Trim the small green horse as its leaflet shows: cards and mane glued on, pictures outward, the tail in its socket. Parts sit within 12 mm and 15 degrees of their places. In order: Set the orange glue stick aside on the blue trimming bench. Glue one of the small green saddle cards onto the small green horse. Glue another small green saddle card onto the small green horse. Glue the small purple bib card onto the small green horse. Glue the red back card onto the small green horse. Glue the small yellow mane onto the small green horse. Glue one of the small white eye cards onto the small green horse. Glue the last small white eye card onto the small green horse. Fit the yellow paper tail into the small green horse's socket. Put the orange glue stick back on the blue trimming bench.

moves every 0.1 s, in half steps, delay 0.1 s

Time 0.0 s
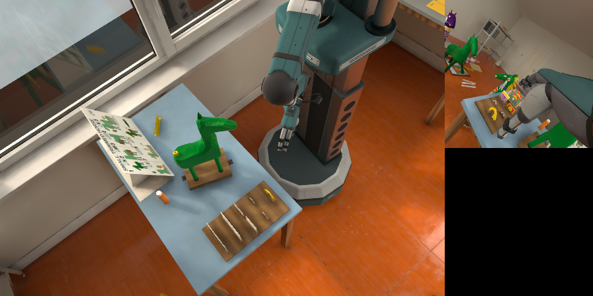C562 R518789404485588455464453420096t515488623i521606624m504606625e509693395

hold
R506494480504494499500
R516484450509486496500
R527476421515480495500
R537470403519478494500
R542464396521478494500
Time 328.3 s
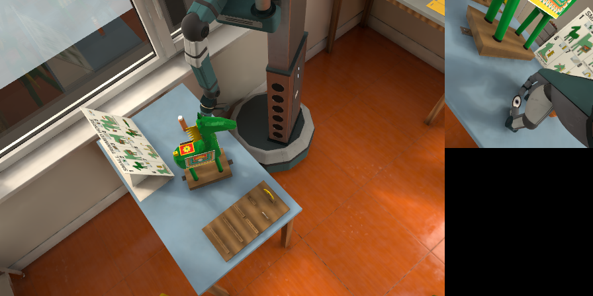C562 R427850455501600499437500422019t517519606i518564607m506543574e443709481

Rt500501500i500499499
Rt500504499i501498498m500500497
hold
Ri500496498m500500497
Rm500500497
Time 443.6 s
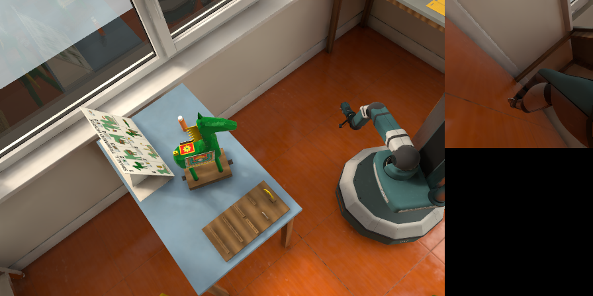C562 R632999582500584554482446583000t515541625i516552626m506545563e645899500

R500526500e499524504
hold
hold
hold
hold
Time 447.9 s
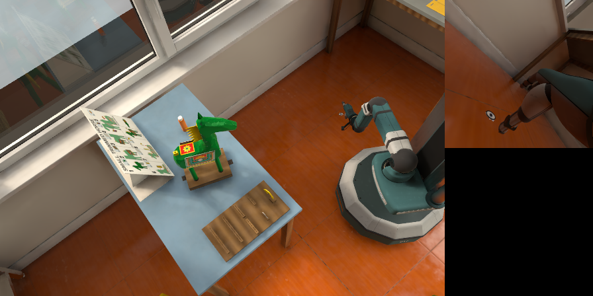C562 R635999574500584554483446583064t515494625i515602625m507544574e645891503

hold
Rt500499500
R499500494496500501500t500504501i500490502
R490504471484498501500t500511501i500483499
R480508443467498501500t500513501i500484497
R477508417457498501500t501512500i500488489
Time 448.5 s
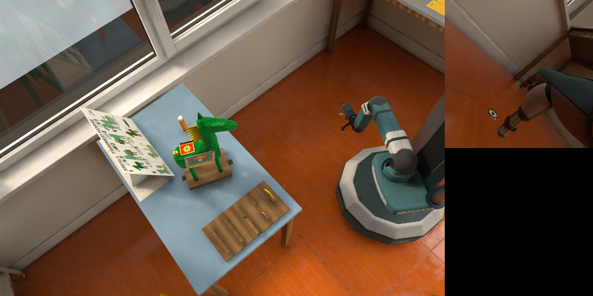C562 R634999572499587550483451585063t514492624i515596625m507544574e645889503

R478504402453498499500t501507500i501488484
R481498398453498497500i501490487
R486494401457498499500t500500497i501497493
R489492415465498499500t500505493i500499498
R493492434473500497500t501511485
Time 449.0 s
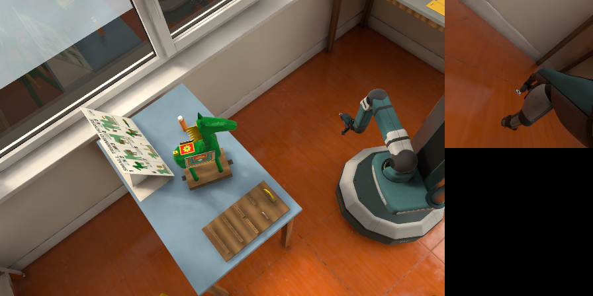C562 R628999545499599512482488597041t516504624i516577608m507544574e640872502

R496496462484500499500t500511484
Rt500507494i500497500
Rt499504503i501493498m500500498
Rt500501498i500501500m500499500
Rt499501498i500499500
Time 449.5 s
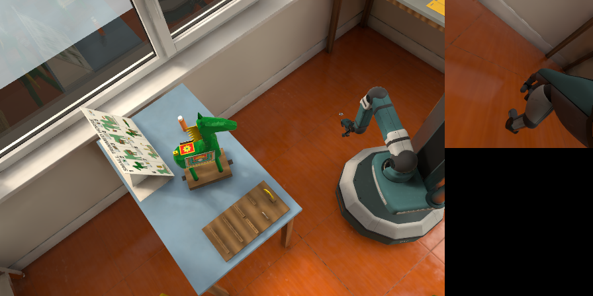C562 R628999536500600500481500598027t516517612i516574607m507544574e638867501

Rt500499494i499504501m500500501 B503500497
Rt499498501i500499500 B508500491
Rt500502501i501496499m500500497 B514500485
Rt501500498i500501500m499500500 B520500479
R502500500m500500501 B525499473
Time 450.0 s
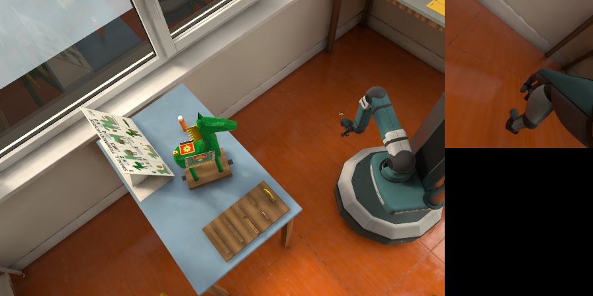C562 R627999536500600500484500599027t515517610i517574607m507544573e637866501

Ri499504501m500500502 B530499467
B536499463
B541498458
Rt499500500 B545498452
R502500502500500500500 B549498449
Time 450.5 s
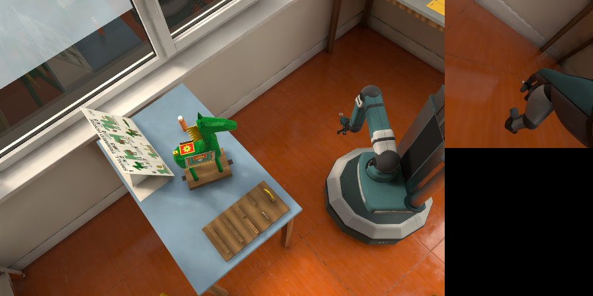C562 R625999540500600500497500600028t517517606i516576608m506543574e630866504

B554497444
B558497439
B561496437
B564496433
B567496431
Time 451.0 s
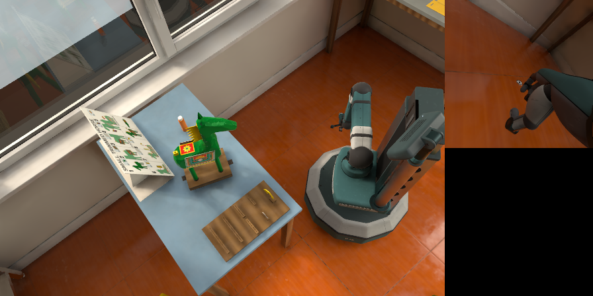C562 R623999547500600500519500598028t516517606i516576608m506543574e620866511

B569495429
B571495426
B572495426
B573495425
B573494424
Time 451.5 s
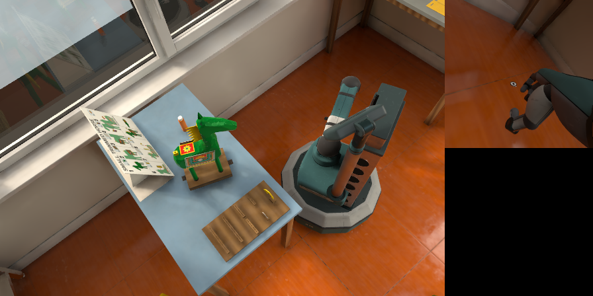C562 R621999556500600500545500589028t516517606i516576608m506543574e608866522

B573494424
B572494426
B571495428
B570495429
B569495429
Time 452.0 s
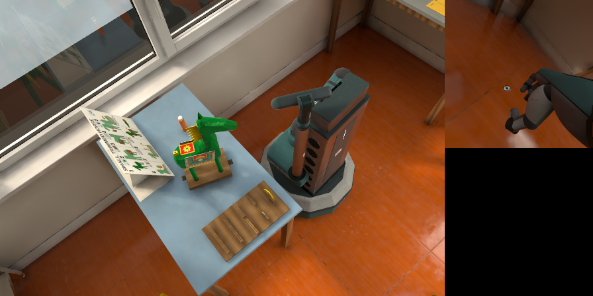C562 R623999566500600500569500572028t516517606i516576608m506543574e601866537

B566495431
B563495435
B560496439
B557496443
B552496446
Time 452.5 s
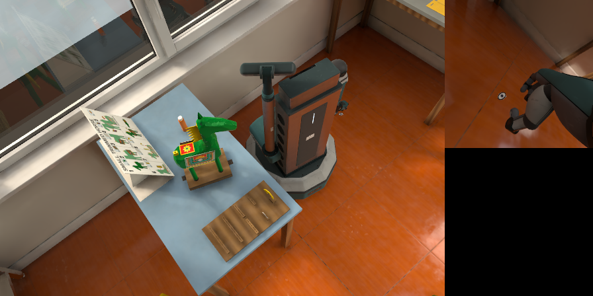C562 R627999574500600500586500552028t516517606i516576608m506543574e598866552

B548497451
B544497458
B540498462
R498500500 B534498468
B529499474
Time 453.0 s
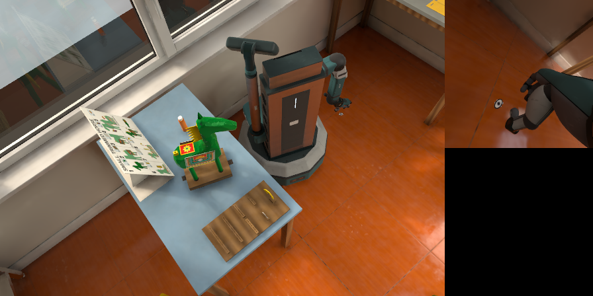C562 R631999578500600500594500534028t516517606i516576608m506543574e598866562

B523499480
B518499486
R500500502 B512499490
B507499495
hold
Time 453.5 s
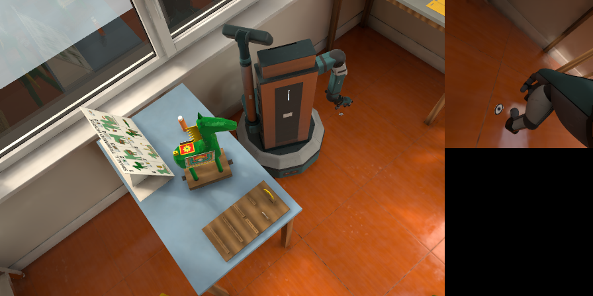C562 R633999582500600500596500526028t516517606i516576608m506543574e599867568

hold
hold
hold
R502526498 B500500500
R503552495
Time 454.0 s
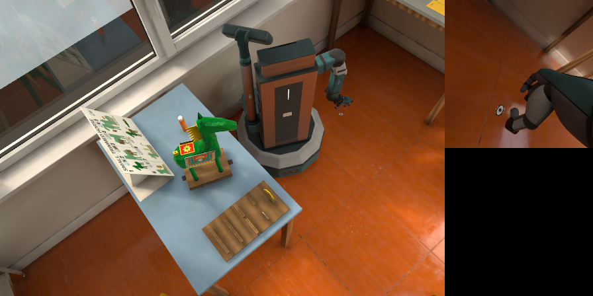C562 R633999582500600500596500526028t516517606i516576608m506543574e599867569

R503562495
R501558496
R499548496
R500536498
R500520498
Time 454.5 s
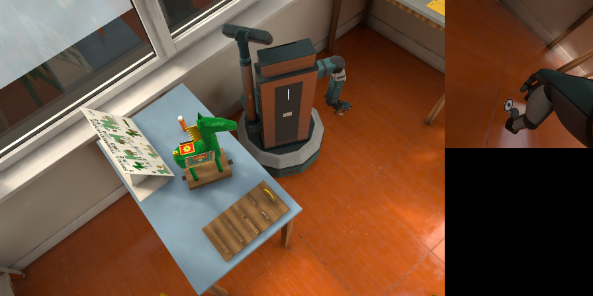C562 R633999581500600500596501526028t516517606i516576608m506543574e600881569

R500506498
hold
hold
R500510500500500500500
R500520500
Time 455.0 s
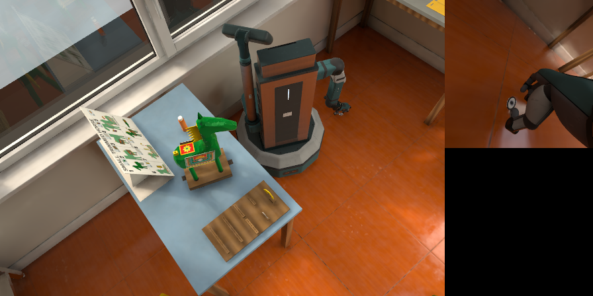C562 R633999581500600500597500526028t516517606i516576608m506543574e600884568

R500520500
R500516500500500498500
R500514500
R500510500
R500504502500500500500
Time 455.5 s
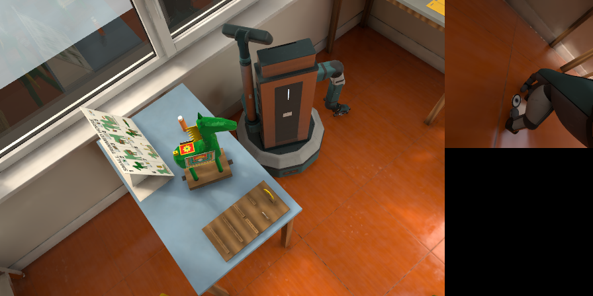C562 R633999581500600500596500526028t516517606i516576608m506543574e600889568

R500502500
hold
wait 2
R500502500500500498500
R500502500501500496500
hold
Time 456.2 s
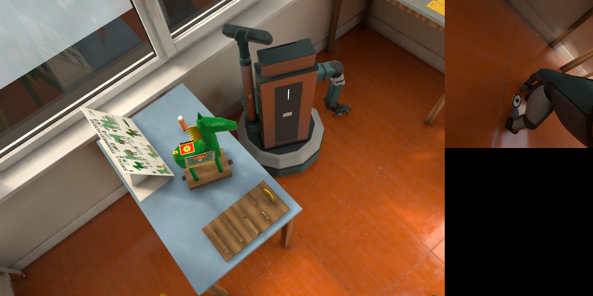C562 R633999581501600500596499527028t516517606i516576607m506543574e600889568

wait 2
Rt501505500i501495500
hold
Ri501495500
Ri500495500
Rt500502500
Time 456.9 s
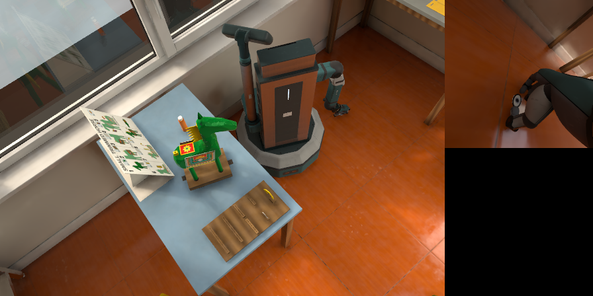C562 R633999581502600500596498526022t516521606i517572608m506543574e600890568

Rt500501500
Ri500498500m500500499
Rt500502500i500497499m500500497
hold
Rt500503499m500500497
Ri500497499m500500497
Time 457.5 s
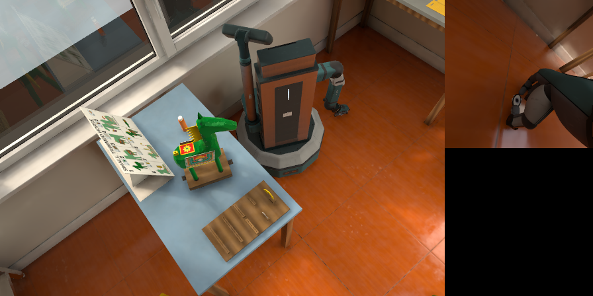C562 R633999581502600500596498526017t516523606i517567607m506543572e600890568

Rm500500497
Rt500502500m500500497
R500500500m500500497
R500498500
R500494500
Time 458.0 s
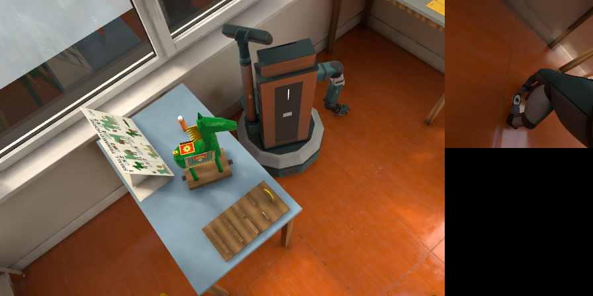C562 R633999581502600500596498526017t517524607i517568608m506544567e600890568

R500488500
R500484500t500500499
R500480500m500500501
R500482500
R500486500t500501499
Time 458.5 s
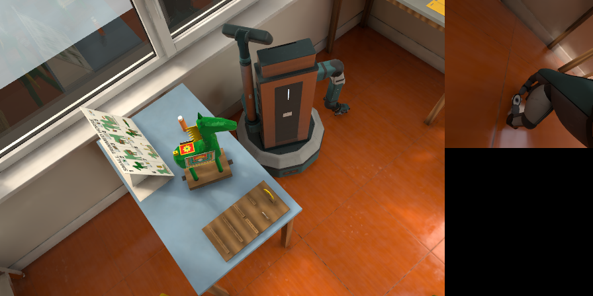C562 R633999581502600500596498526017t517523607i517567608m506544566e600886568

R500492500
R500496500
hold
hold
hold
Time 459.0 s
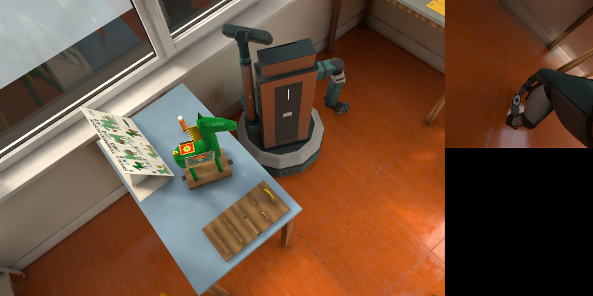C562 R633999581502600500596498526017t517523607i517567608m506544567e600884568

R500498500
R500494500e500494500
R500486500e500486500
R500476500e500478500
R500470500e500470500
R500464500e500464500
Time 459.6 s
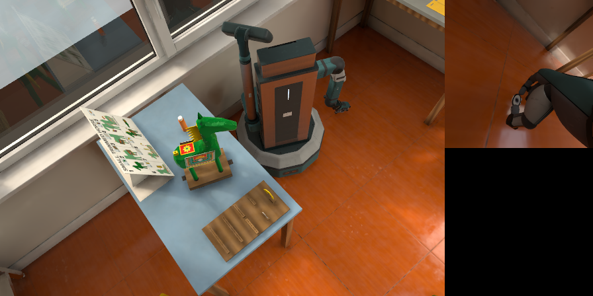C562 R633999581502600500596498526017t517523607i517567608m506544567e600881568

R500456500e500456500
R500450500e500450500
R500450500e500450500
R500454500e500454500
R500460500e500460500
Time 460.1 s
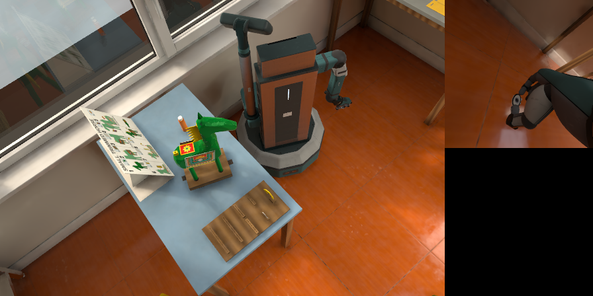C562 R633999581502600500596498526017t517523607i517567608m506544567e600869568

R500464500e500464500
R500464500e500464500
R500464500e500464500
R500464500e500464500
R500468500e500466502
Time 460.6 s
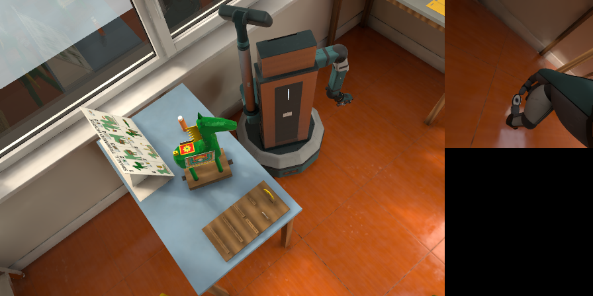C562 R633997581502600500596498526017t517523607i517567608m506544567e600858568

R500470500e500470500
R500470500e500470500
R500470500e500468502
R500474500e500472502
R500476500e500476502
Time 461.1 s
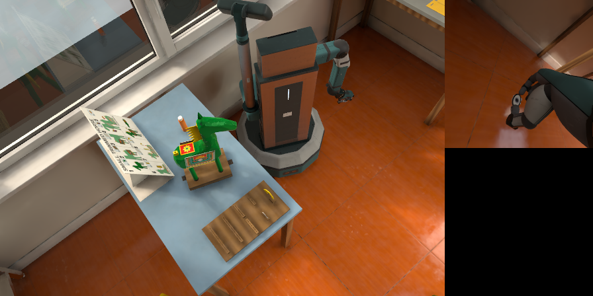C562 R633989581502600500596498526017t517523607i517567608m506544567e600850568

R500476500e500476502
R500476500e500476502
R500478500e500476502
R500478500e500476502
R500476500e500476502
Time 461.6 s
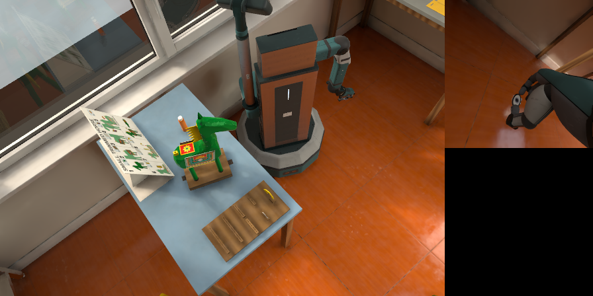C562 R633983581502600500596498526017t517523607i517567608m506544567e600843568

R500476500e500476502
R500478500e500476502
R500478500e500476502
R500478500e500476502
R500478500e500476502
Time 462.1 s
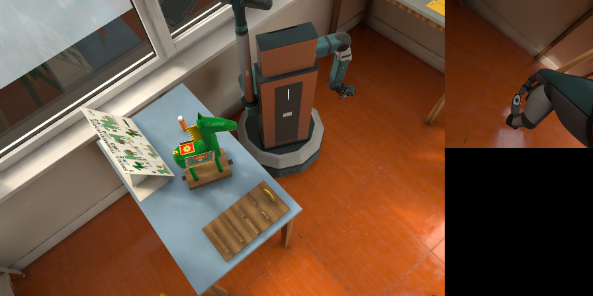C562 R633977581502600500596498526017t517523607i517567608m506544567e600837568

R500478500e500476502
R500476500e500476502
R500478500e500476502
R500478500e500478502
R500478500e500478502
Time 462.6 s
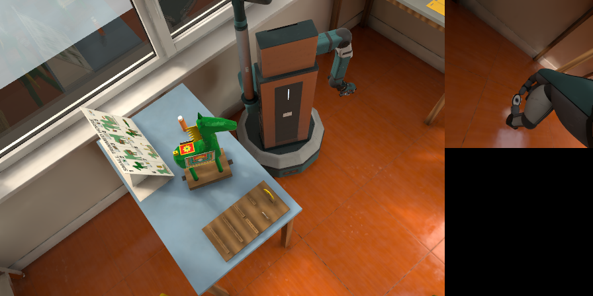C562 R633971581502600500596498526017t517523607i517567608m506544567e600831568

R500478500e500478502
R500480500e500478502
R500480500e500478502
R500480500e500478502
R500480500e500478502
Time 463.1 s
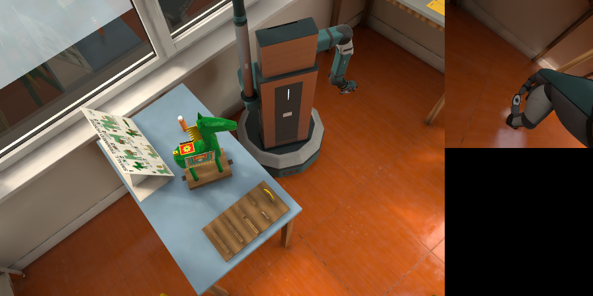C562 R633964581502600500596498526017t517523607i517567608m506544567e600825568

R500480500e500478502
R500480500e500480502
R500478500e500478502
R500476500e500476502
R500476500e500476502
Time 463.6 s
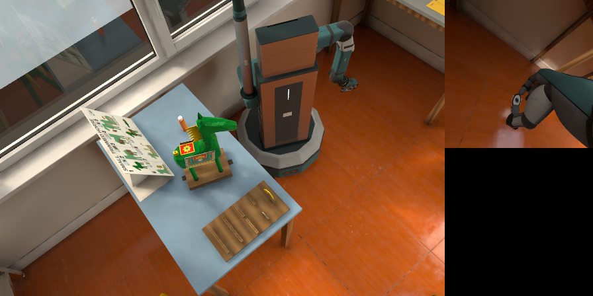C562 R633959581502600500596498526017t517523607i517567608m506544567e600819568

R500478500e500476502
R500478500e500478502
R500478500e500478502
R500478500e500478502
R500478500e500478500
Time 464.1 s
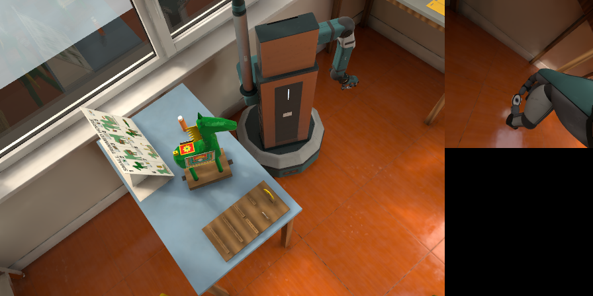C562 R633952581502600500596498526017t517523607i517567608m506544567e600813568

R500478500e502478500
R500480500e500478500
R500482500e500482502
R500482500e500482502
R500482500e500480502
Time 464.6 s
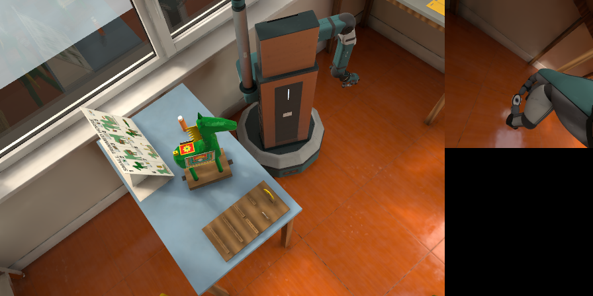C562 R633947581502600500596498526017t517523607i517567608m506544567e600807568

R500482500e500482500
R500486500e500484500
R500492500e500490500
hold
hold
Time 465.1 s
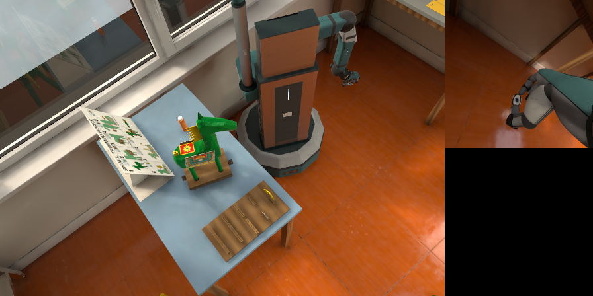C562 R633944581502600500596498526017t517523607i517567608m506544567e600804568

R486474509497496507500
R471446520497492513500
R459426531495490517500
R448416535494488522500
R440412537492486522500
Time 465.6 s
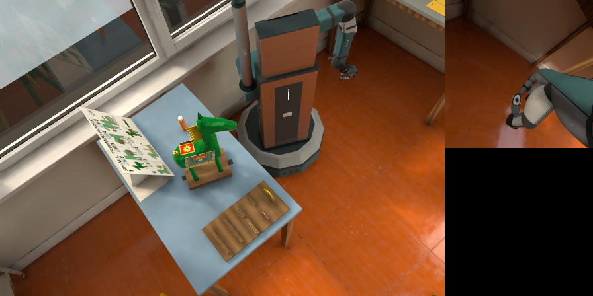C562 R626931586493600497594508532017t517523607i517567608m506544567e598792572

R436412537492486522500
R432414536492486520500t499502499
R430416537491484518500
R426416536491484518500
R423418534491482518500m500501499
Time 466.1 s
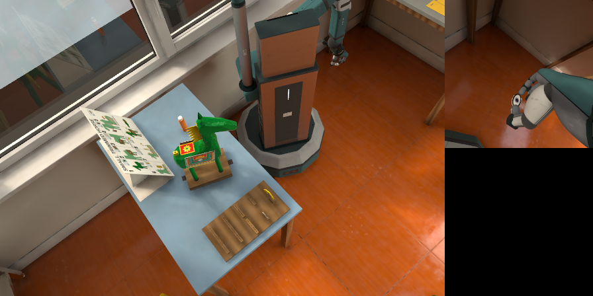C562 R608908595477596488586526543017t517524607i517567608m506544567e586765579

R421420534491482516500
R419422533491480516500
R417422531489480517500
R414422530489478515500
R412424528490476512500
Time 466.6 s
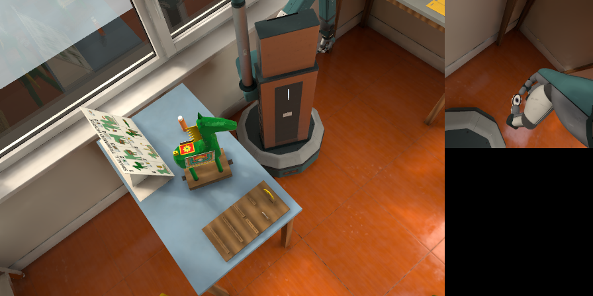C562 R586886602467591475572542555017t516524607i517567608m506545566e567744581

R409428527490476512500
R407430523488474513500
R404432520488472511500
R401434514489470508500
R400434512489468508500
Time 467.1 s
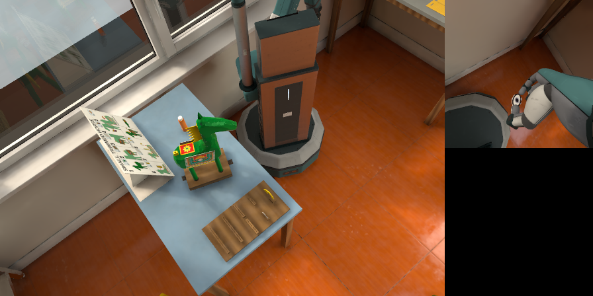C562 R562867607467585458553553567017t516524607i517567608m506545566e544729577

R399436506489468508500
R398438502489466506500
R398438498489462504500
R399440494489460504500
R399442486488458502500
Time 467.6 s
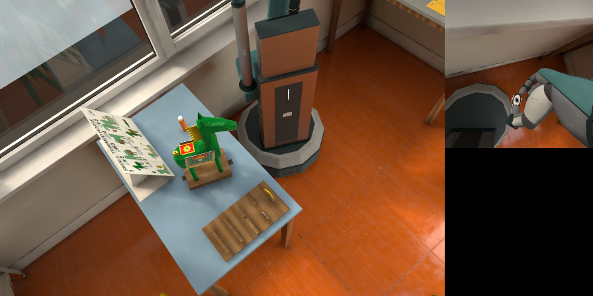C562 R535850607480579442526561575017t516524607i517567608m506545566e525721565

R400442478490456502500
R404446471490454502500
R407450466492454500500t501502500i500502501m500499508
R412456461494452499500
R417462456494450499500m500500506
